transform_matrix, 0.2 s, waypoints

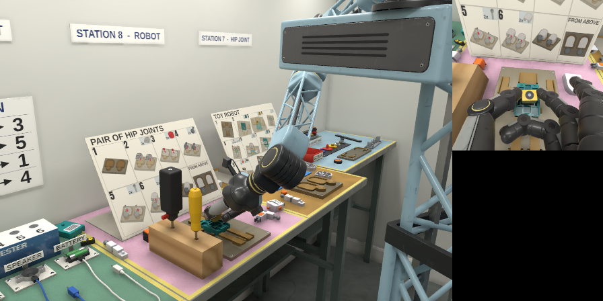R 487 211 67, 70 30 -65, 42 -91 3, 26, tips 0 -22 175, 30 90 178, 0 27 181, -30 -25 119. Camera -384 599 510, 87 -42 -27, -43 -90 1
matrix: 0.576 0.417 0.703 0.487 0.293 -0.908 0.299 0.211 0.763 0.034 -0.646 0.067; gripper: 0.026; thumb: 0.000 -0.022 0.175; index: 0.030 0.090 0.178; middle: 0.000 0.027 0.181; ring: -0.030 -0.025 0.119

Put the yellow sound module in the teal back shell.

matrix: 0.583 0.401 0.706 0.487 0.289 -0.915 0.281 0.212 0.759 0.040 -0.650 0.064; gripper: 0.011; thumb: 0.000 -0.020 0.175; middle: 0.000 0.021 0.180
